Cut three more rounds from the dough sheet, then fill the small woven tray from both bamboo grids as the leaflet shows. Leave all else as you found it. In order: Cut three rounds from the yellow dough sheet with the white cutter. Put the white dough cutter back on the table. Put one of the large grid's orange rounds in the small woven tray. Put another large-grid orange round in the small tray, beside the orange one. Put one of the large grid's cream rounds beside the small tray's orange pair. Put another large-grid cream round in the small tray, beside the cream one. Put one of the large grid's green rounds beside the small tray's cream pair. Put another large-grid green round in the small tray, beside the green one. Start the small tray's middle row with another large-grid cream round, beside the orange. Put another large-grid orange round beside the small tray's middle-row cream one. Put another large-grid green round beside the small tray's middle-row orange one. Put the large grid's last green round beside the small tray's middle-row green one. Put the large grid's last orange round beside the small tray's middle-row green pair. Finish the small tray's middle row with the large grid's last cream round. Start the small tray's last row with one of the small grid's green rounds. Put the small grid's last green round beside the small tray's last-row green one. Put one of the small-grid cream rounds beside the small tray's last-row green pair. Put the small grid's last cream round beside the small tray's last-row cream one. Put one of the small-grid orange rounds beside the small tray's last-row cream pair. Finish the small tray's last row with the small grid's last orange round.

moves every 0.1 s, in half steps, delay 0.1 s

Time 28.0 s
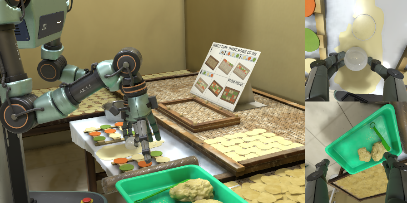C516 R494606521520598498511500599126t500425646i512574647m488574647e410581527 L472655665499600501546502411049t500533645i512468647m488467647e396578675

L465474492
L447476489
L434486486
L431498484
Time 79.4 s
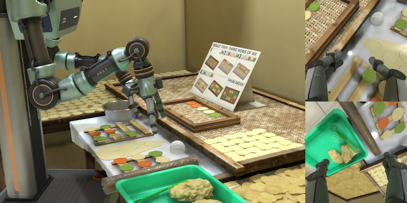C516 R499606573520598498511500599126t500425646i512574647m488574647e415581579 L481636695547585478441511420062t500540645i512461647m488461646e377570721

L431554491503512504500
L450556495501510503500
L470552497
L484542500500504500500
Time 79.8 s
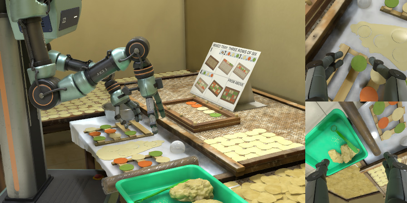C516 R499606573520598498511500599126t500425646i512574647m488574647e415581579 L470648694544586475436511424062t500540645i512461647m488461646e372567718

L494528499
L497516501
L500506500
hold
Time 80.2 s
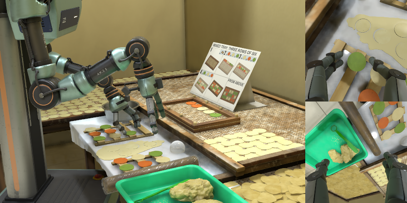C516 R499606573520598498511500599126t500425646i512574647m488574647e415581579 L469652694544586475435511425062t500540645i512461647m488461646e373567718

hold
hold
L500512500t500492500i500508500m500508500
L500522500t500498500i500502500m500502500
L500518500t500494499i500504499m500504500
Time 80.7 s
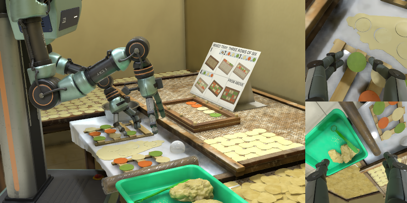C516 R499606573520598498511500599126t500425646i512574647m488574647e415581579 L469655694544586475435511425054t500536646i512465647m488465646e374568717

Lt500495500i500505500m500505500
L498500499m500505500
Lt500496500i500505500m500505500
Lt500499500i500501500m500501500
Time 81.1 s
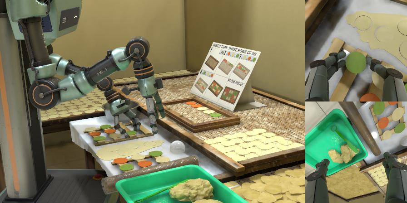C516 R499606573520598498511500599126t500425646i512574647m488574647e415581579 L469656693544586475435511425047t500532646i512470646m488467647e374568717

L499498502t500496499i500502499m500503499
L499486502t500494498i500503499m500505499
L500472500
L504452500t500494499i500503500m500507499
L514438499500498500500
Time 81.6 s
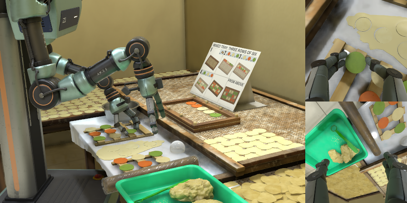C516 R499606573520598498511500599126t500425646i512574647m488574647e415581579 L470652694544586475435511425044t500530645i512472646m488467646e372567718

L533430498
L553430500500498500500t500494499i500501500m500508499
L575442501500498500500i500501500
L591454498500496500500
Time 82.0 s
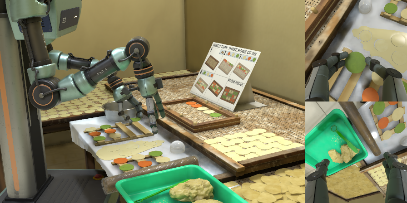C516 R499606573520598498511500599126t500425646i512574647m488574647e415581579 L478637693544586475436511424043t500530645i512474646m488467646e378570720

L596466496500496500500
L600474497500496500500
L602482498500496500500
L599488498500496500500
